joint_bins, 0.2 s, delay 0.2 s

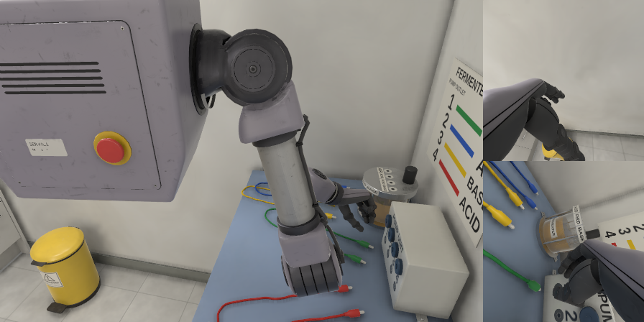R joints -16 16 95 -42 -74 49, 314 -515 82, -31 -51 -80, 73 -67 14, 25, tips 15 27 124, 22 67 126, 5 67 125, -11 40 66, -27 38 60. L joints 24 -13 105 -25 -89 16, 569 237 288, 7 -3 -100, -92 -38 -5, 96, tips 15 12 123, 26 -105 124, 5 -106 125, -16 -106 122, -40 -102 103. Torso joints 573. Base. Camera -419 -249 713, 86 10 -50, 9 -100 -4

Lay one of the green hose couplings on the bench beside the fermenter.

127 128 125 126 131 131 66 128 128 128 128 128 128 128 128 128 128 128 128 128 128 128 128 128 128 128 128 128 255 128 128 128 128 128 128 128 128 128 128 128 128 128 128 128 128 128 128 128
